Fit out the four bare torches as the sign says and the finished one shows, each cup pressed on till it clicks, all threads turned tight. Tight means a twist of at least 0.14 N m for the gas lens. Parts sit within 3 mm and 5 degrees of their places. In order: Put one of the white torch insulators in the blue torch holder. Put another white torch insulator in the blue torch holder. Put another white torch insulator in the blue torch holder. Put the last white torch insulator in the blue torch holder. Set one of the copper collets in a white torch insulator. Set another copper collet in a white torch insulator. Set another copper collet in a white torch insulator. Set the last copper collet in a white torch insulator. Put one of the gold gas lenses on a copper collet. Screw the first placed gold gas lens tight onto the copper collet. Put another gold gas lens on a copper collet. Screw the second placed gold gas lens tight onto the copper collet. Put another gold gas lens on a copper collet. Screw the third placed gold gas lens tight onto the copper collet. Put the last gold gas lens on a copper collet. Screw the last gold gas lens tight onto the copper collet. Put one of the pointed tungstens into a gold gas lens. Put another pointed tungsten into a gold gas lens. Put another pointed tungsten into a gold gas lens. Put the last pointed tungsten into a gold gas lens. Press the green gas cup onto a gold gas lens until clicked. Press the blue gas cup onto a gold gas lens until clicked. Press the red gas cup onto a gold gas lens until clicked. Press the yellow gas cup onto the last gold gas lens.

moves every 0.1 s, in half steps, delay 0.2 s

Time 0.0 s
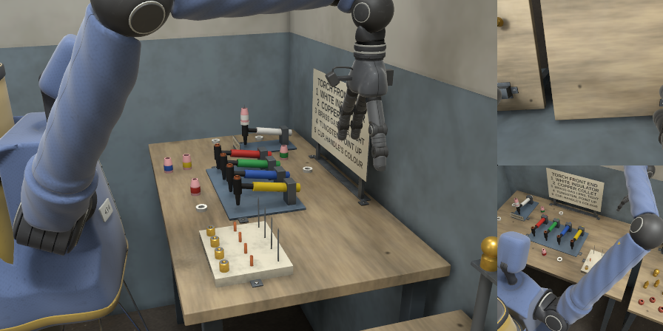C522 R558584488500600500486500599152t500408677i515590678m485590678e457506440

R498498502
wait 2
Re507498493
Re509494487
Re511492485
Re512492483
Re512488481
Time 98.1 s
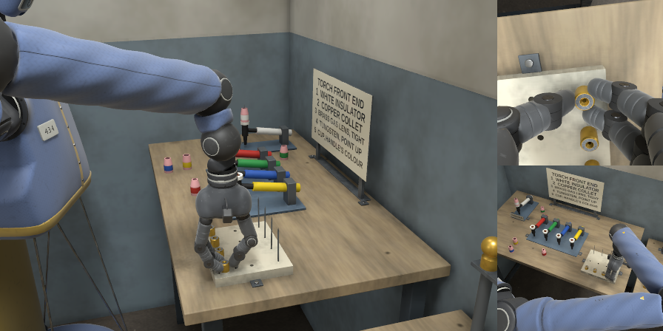C522 R487640469500600500400500491008t500484676i515517678m485514678e417518395

R498494502
R500482502
R500466502
R498456504
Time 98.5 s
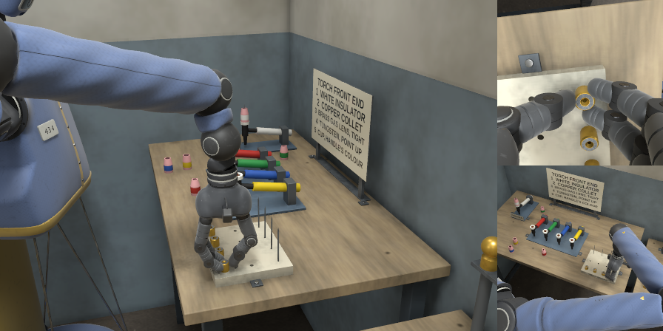C522 R487639469500600500400500491008t500485676i515517678m485513678e416518394

R497452510500498500500
R500456528500486500500t500511495i500491497e503476514
R502464546500472500500t500512494i500490496m500490496e518470528
R501470558500454500500t500514494i500489496m500489496e525470534
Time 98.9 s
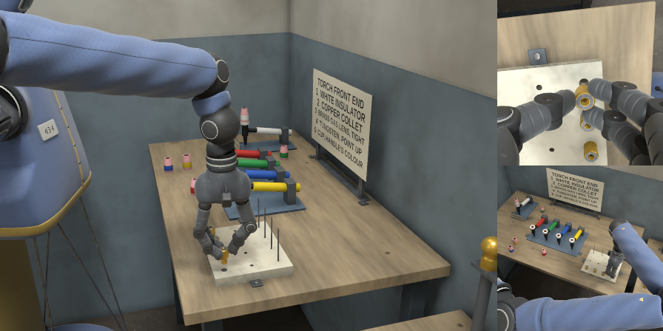C522 R487630472501600500401501487007t500485676i515517678m485513678e415514396

R501474562500438500500e527474534
R499476562500432502500t500512495m500490496e527474536
R499476562502432502500t500513495i500488496m500490496e527474538
R501476564502432500500e527474538
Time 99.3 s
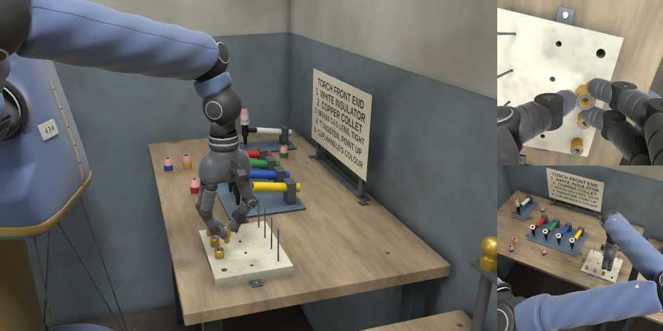C522 R487625483500600500412500453007t500485676i515517678m485512678e419508402

R501476564502432500500e527476538
R501478564500432500500t500513494e527478540
R501480564502432500500e524478542
R501478564502432500500e522476542
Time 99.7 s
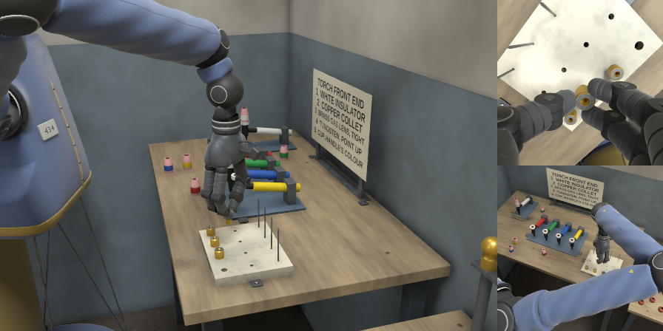C522 R488621498500600500451500413007t500485676i515517678m485512678e427500414

R501478564502432500500e522476544
R499480564502432500500e522478546
R499480564500432500500
R501478564500432500500
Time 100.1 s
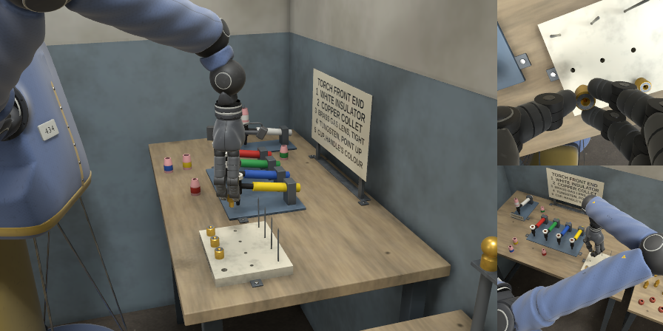C522 R488617511499600500500500400006t500486676i515517678m485512678e432493425

R501478564502430500500
R501478564502432500500e516476548
R501478564502432500500e514474551
R501478564502432500500e514476551
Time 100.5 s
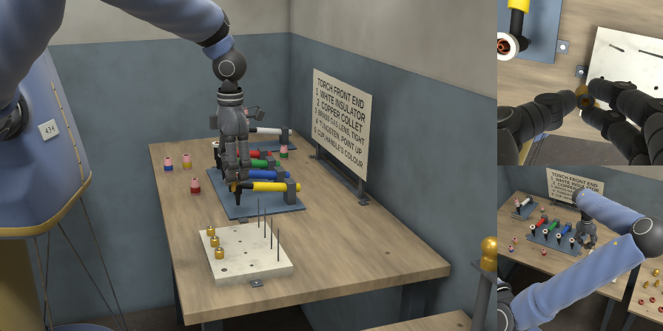C522 R489613525499600500549500413006t500486676i515517678m485512678e437488436

R499480564502432500500e514480549
R501478564502440500500e512480551
R501476564500452500500
R500474552500472498500
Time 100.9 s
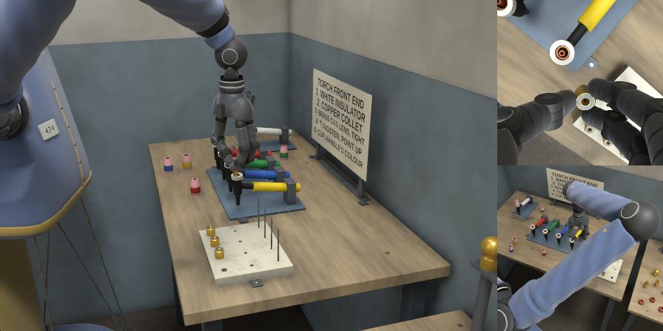C522 R489609538499600500584501446006t500486676i515517678m485512678e439482449

R499476538
R498486520t500508496i500491496m500494497
R499494508
Rt500509497m500494498
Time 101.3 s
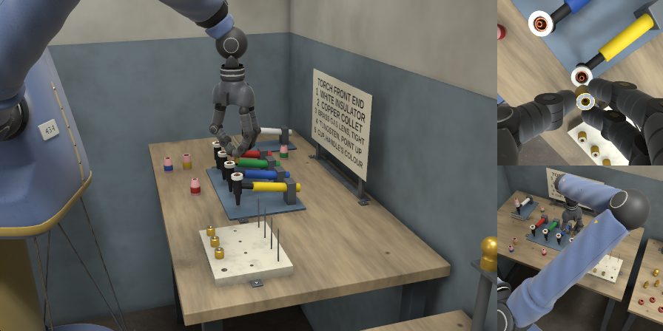C522 R489605547500600500590500457007t500485676i515517678m485512678e440479455

hold
R496500502
R496516504498500498500
R496532506499500494500
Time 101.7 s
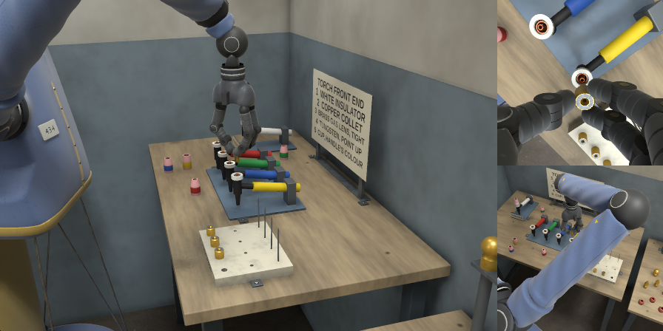C522 R490605547500600500590500457007t500485677i515516677m485513678e440479455

R496538506499500494500
R496536502498500496500
R496532502
R498524504
